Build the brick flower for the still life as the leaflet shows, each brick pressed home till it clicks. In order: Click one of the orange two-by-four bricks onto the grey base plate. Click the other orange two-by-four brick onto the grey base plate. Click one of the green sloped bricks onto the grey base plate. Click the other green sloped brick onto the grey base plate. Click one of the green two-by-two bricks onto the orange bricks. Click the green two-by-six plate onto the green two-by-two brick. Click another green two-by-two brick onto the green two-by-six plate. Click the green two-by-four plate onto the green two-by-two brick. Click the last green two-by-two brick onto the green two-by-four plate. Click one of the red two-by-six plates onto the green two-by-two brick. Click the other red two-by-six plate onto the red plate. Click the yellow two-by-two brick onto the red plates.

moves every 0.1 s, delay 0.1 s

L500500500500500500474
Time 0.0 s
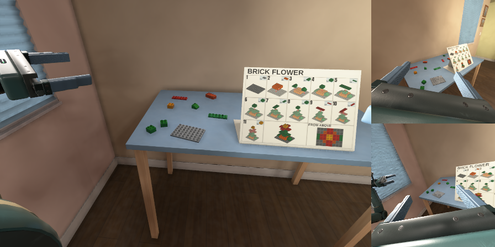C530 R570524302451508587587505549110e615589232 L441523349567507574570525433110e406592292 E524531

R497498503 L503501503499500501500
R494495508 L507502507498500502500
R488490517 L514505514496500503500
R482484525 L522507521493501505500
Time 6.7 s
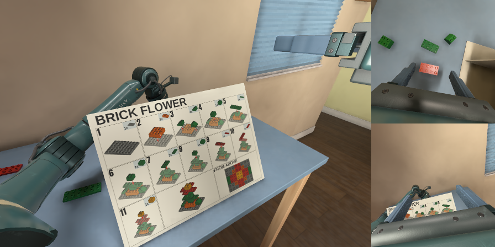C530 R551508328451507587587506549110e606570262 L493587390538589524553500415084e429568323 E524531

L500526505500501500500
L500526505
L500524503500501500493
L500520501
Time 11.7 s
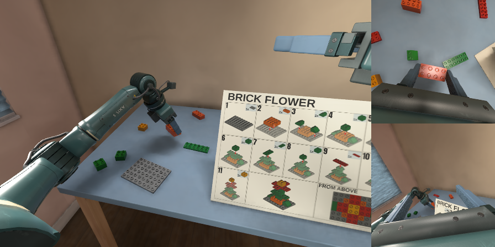C530 R551508328451507587587506549110e607570261 L491590388537589526557500418063e426571322 E524531

hold
hold
hold
L496501492500497500500
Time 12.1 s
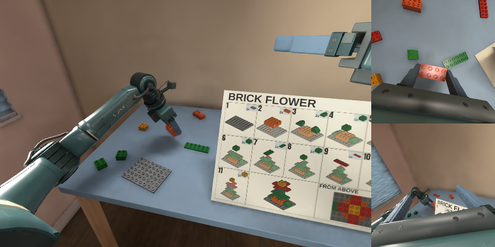C530 R551508328451507587587506549110e606570262 L491590388537589526557500418063e426571321 E524531

L492502482500493500500
L485503469500489500500
L481504459499486500500
L478505453499484500500
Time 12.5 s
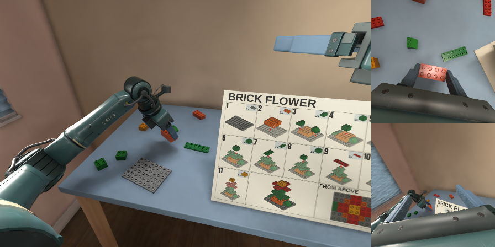C530 R551508328451507587587506549110e606570261 L487591378534589531567500426063e419572317 E524531

L477505451499483500500
L477506452499482500500e466495474
L479508456499484500500e470493475
L485512468499489500500
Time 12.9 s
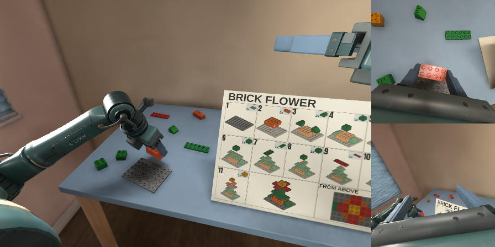C530 R551508328450507587587506549110e607570261 L477593357525589538583500445063e403572306 E524531

L492513482499493500500
L497511494
L499507499
L500504500
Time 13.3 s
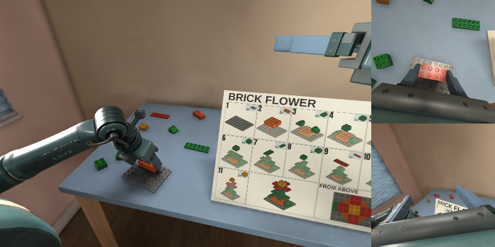C530 R551508328451507587587506549110e606570261 L474597350522589539588499452063e396570300 E524531

hold
hold
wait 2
L499503500
L499505500
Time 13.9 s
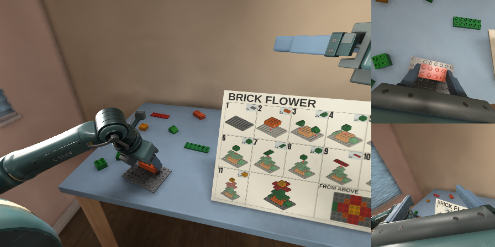C530 R551508328451507587587506549110e607570261 L474598350522589539588499452063e396570300 E524531

L499505500
L499505499
L500503500
L500502500500500499500
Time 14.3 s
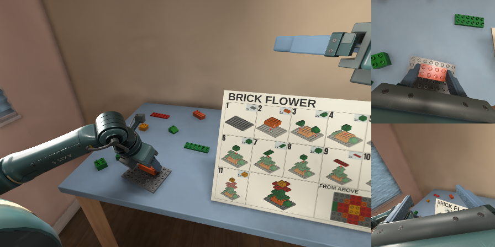C530 R551508328451507587587506549110e606570261 L474600350522589540588499452063e395570299 E524531

hold
L500502500500500500500
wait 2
L500507500499500500500
L499512499498500501500
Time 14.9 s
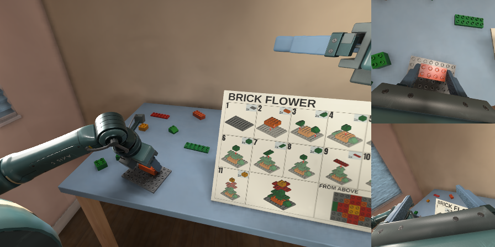C530 R551508328451507587587506549110e606570262 L474600350523589540588499452063e395570298 E524531

L498517499
L498519498
L498520498497500501500
hold
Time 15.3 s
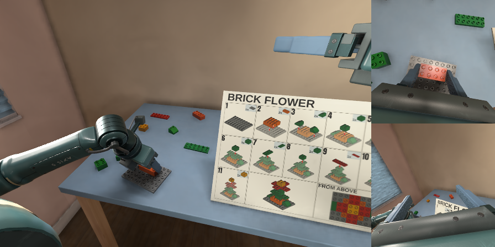C530 R551508328451507587587506549110e606571262 L473601351522588541588500452063e395570299 E524531

hold
L499511499497500500500
L500503499498500500500
L500501499
L500501499499500499516
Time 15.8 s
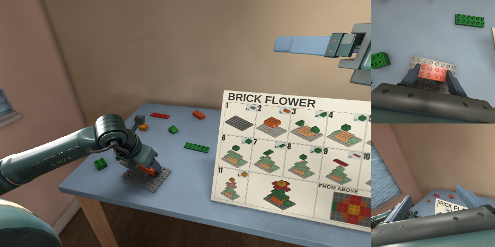C530 R551508328451507587587506549110e606570261 L474601350522589541588500452063e395570298 E524531

hold
L500501500499500500500
hold
hold
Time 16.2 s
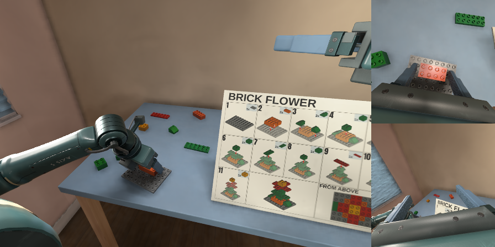C530 R551508328451507587587506549110e607570261 L474601350522589540588499452079e395570298 E524531

hold
L500491500
L500481502
L499473511501501500500
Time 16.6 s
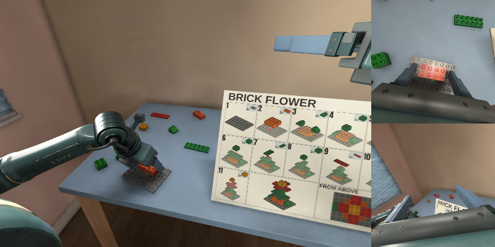C530 R551508328451507587587506549110e607570261 L474599350522589540588499452079e395570298 E524531

L499472523501503499506
L498480538501504499500
L497490548502505499500
L497495552502505499500
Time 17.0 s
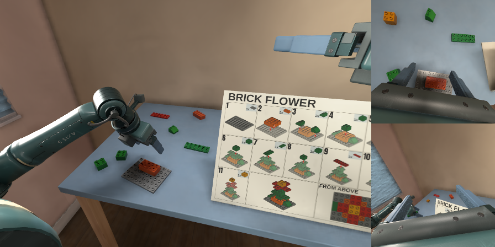C530 R551508328451507587587506549110e606570262 L473589363525588540586499448085e399569304 E524531

L497496553503505499500
L497497553503506499500
L497496554503506499500
L497496553503505499500
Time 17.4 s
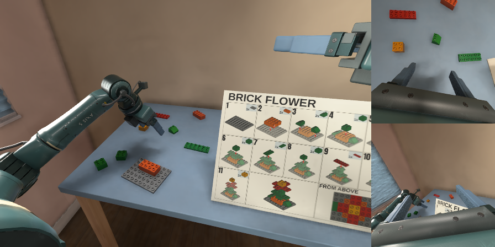C530 R551508328451507587587506549110e607570261 L471587385530587540581499441085e408570311 E524531

L496496554503505499500
L496496553503505498500
L497496550503505498500
L498497538
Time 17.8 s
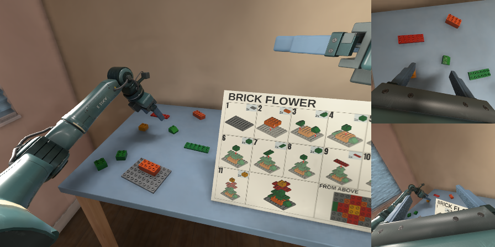C530 R551508328451507587587506549110e607570261 L470585408536585540575499434085e421567321 E524531

L498499525502502500500
L498500514
hold
hold
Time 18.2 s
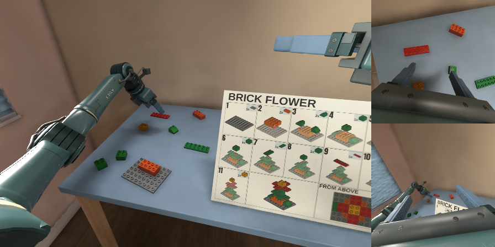C530 R551508328451507587587506549110e607570261 L469585418538584540573499432085e431561326 E524531

hold
B501500499
B510500490
B525498475
B539497460
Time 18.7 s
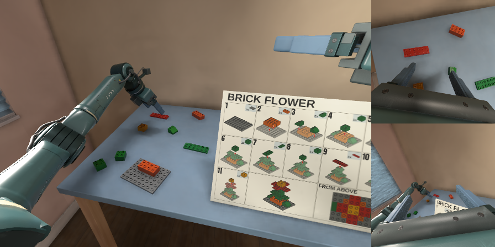C530 R551507328451507587587505549110e607570262 L469585418537584540574500432085e431561327 E524531

B548496451
B548496451
B539497461
B523498476
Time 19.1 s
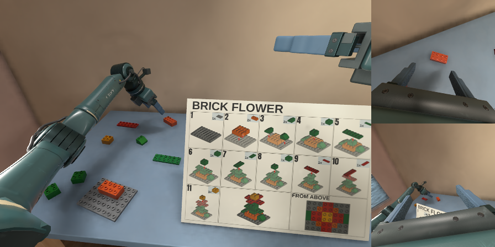C531 R551508328451508587587506549110e606570261 L469585417537584540573500432085e430561326 E524531

hold
hold
hold
hold
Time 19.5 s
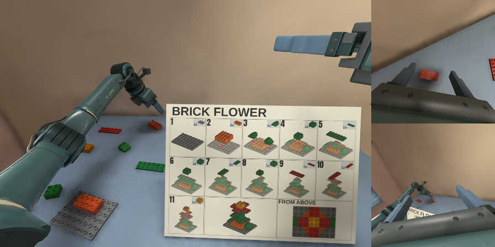C530 R551508328450507587587506549110e607570262 L469585418537584540574500432085e431561326 E524531

hold
hold
L499509499
L499519499
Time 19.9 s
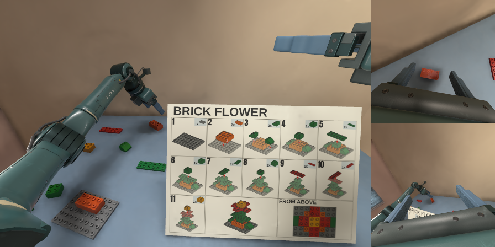C530 R551508328451507587587506549110e607570261 L469585418537584540574500432085e430561326 E524531

L499523499
L500521500
L500515500
L500508500
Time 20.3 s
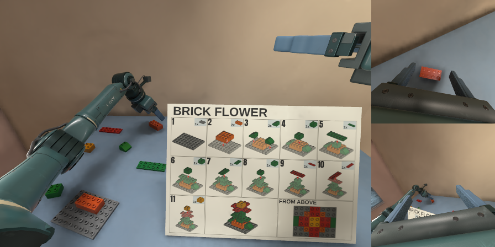C530 R551508328451507587587506549110e607570261 L469594417537584540574500432085e429565325 E524531

hold
L500501500
hold
hold
L500507500500500500493
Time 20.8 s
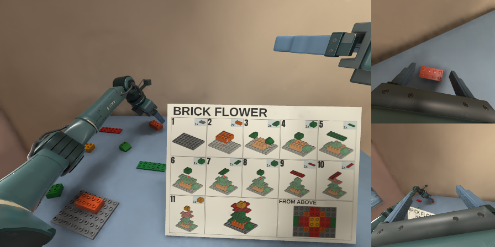C530 R551508328451507587587506549110e607570261 L469596417537584540574500432085e429566324 E524531

L499514499
L499518499
L499515499
L500510500
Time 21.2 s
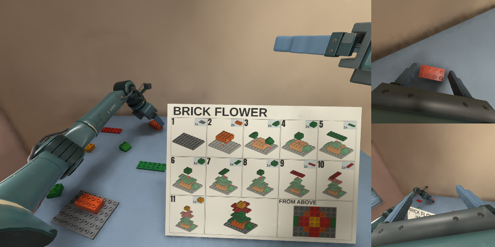C530 R551508328451507587587506549110e607570261 L468602417537584540574500432078e429568323 E524531

hold
hold
L499500500500500500460
L499500500500500500460
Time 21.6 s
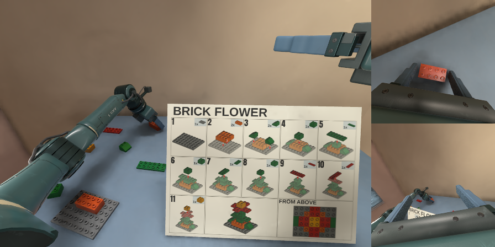C530 R551508328451507587587506549110e606570261 L468603417537584540573500432078e429569323 E524531

L500500500500500500460
L500500500500500501460
L500500500500500501490
L500500500500500500490
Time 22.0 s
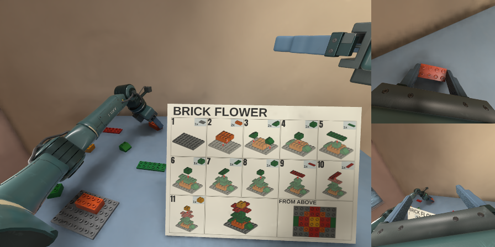C530 R551508328451507587587506549110e606570261 L468603417537584540573501432062e429569323 E524531

L500500500500500500490
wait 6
L500492500
L499482499
L491473494500503500500
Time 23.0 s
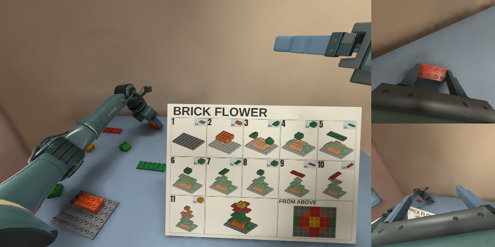C530 R551508328451507587587506549110e607570261 L468602417537584540574500432062e429568323 E524531

L481469488500507499500
L469473481500511499500
L462481476500514500500
L460487475499515500500
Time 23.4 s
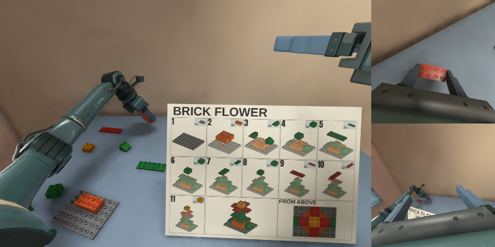C530 R551508328451507587587506549110e606570261 L460590412541584537567500426062e421564322 E524531

L462488477499514500500
L470490481500511500500
L481494488500507500500
L491497495
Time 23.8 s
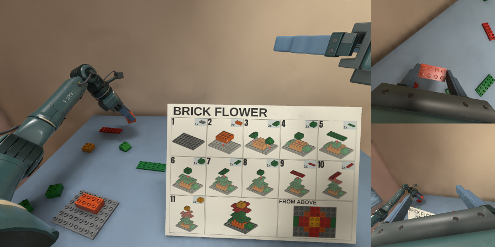C530 R551508328451507587587506549110e607570261 L445584402547584528551500414062e410562316 E524531

L498499498500501500500
L500500500
hold
hold
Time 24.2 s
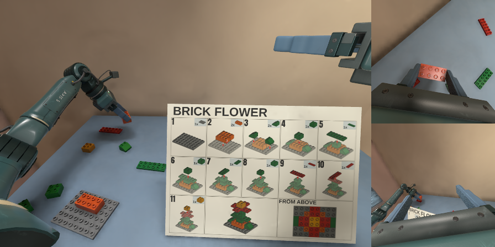C530 R551508328451507587587506549110e606570261 L442584401548584527548500412062e409561315 E524531

B500498502
B500496505
B500493508
B500489510
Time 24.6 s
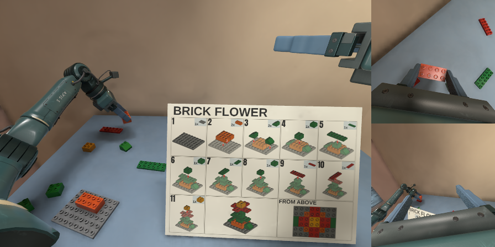C530 R551508328451507587587506549110e607570261 L442584401548584527548500412062e409561315 E524531

B500486513
B500483517
B501481520
B501478522
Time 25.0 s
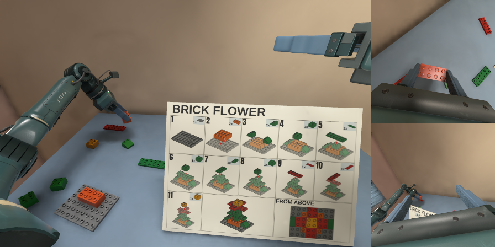C530 R551508328451507587587506549110e607570262 L442584401548584527548500412062e409561314 E524531

B501476525
B501473527
B501471529
B502469531
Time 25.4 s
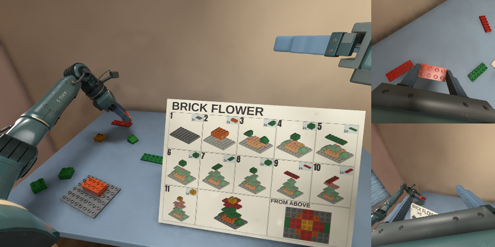C530 R551508328451507587587506549110e607570261 L442584401548584527548500412062e409561315 E524531

B502467534
B502465535
B502464537
B502463538
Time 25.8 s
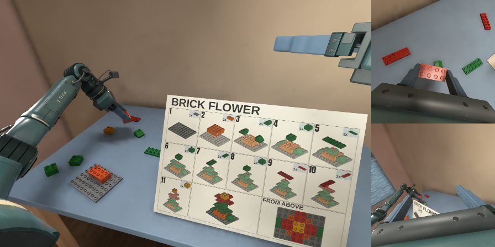C530 R551508328451507587587506549110e607570261 L442584401548584527548500412062e409561315 E524531

B502462539
B502462538
B502461539
B502461540
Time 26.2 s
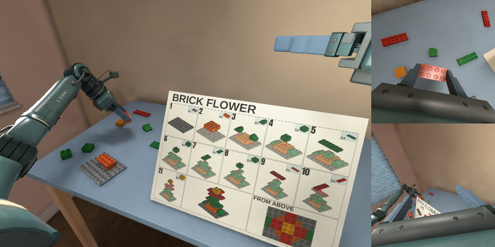C530 R551508328451507587587506549110e607570261 L442584401548584527548500412062e409561315 E524531

B502461540
B502461540
B502461539
B502462538
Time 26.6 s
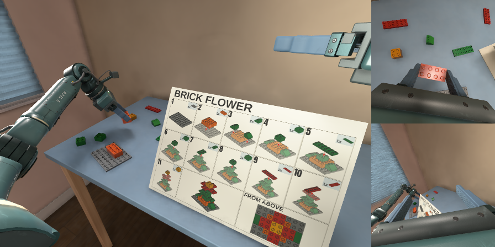C530 R551508328451507587587506549110e607570261 L442584401548584527548500412062e409561315 E524531

B502464537
B502465536
B502467534
B502469532
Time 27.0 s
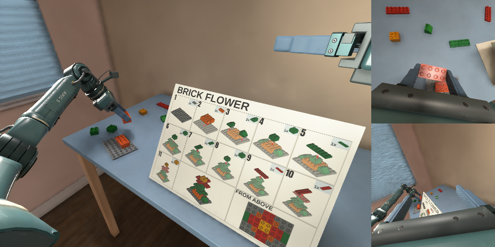C530 R551508328451507587587506549110e607570261 L442584401548584527548500412062e409561315 E524531

B501470530
B501472528
B501474526
B501477523
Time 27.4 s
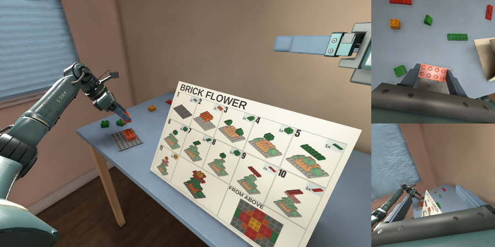C530 R551508328451507587587506549110e606570262 L442584401548584527548500412062e409561315 E524531

B501479521
B501482518
B501485515
B500488512
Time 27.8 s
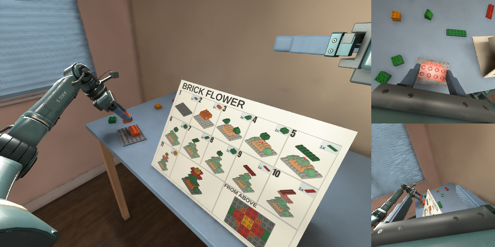C530 R551508328451507587587506549110e606570262 L442584401548584527548500412062e409561315 E524531

B500492509
B500495506
B500497503
hold
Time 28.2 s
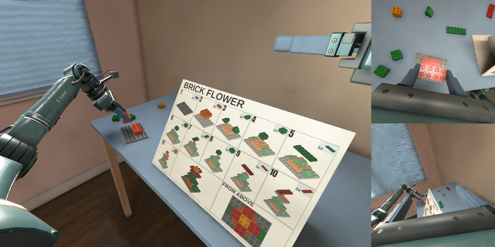C530 R551508328451507587587506549110e606570261 L442584401548584527548500412062e409561315 E524531

hold
hold
L499508501
L497516502
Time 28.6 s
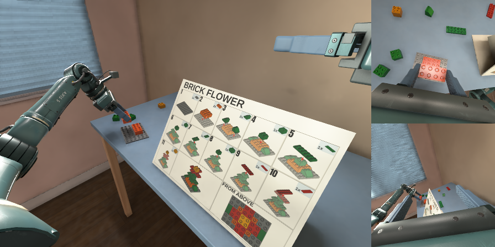C530 R551508328451507587587506549110e607570261 L442584401548584527548500412062e409561315 E524531

L497520502
L499518502
L500513501500501500500
L500507500
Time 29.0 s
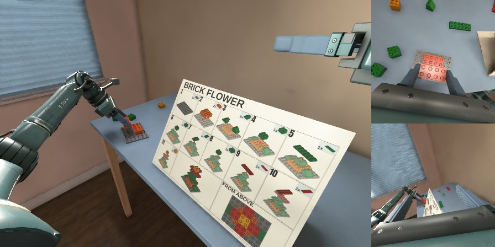C530 R551508328451507587587506549110e607570261 L442591402548584526548500412062e409563315 E524531

L500503500
L500501500
L500501500
hold
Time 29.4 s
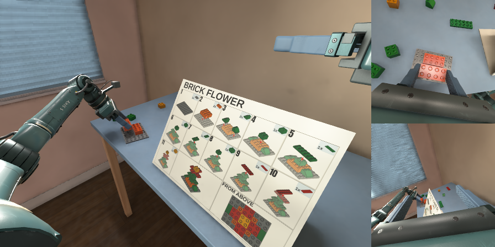C530 R551508328451507587587506549110e607570261 L441593402548584526547500412062e409564314 E524531

hold
hold
L501506500
L503513501
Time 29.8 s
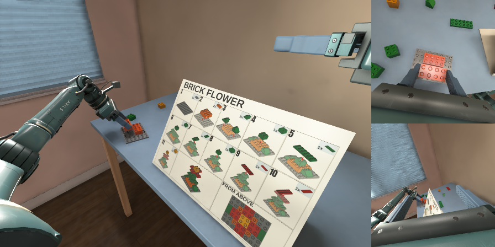C530 R551508328451507587587506549110e606570261 L441594402548584526547500412062e409564314 E524531

L504516502
L504514502
L502510501
L500506501
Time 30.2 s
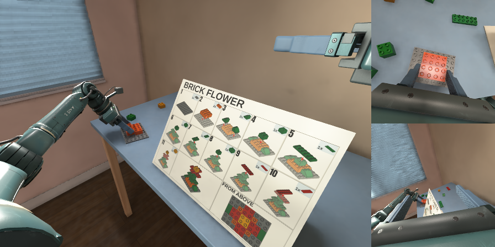C530 R551508328451507587587506549110e606570261 L443600402548584526547500412062e410566314 E524531

L500503501
L500502500
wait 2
L500509500499499501500
L500515499
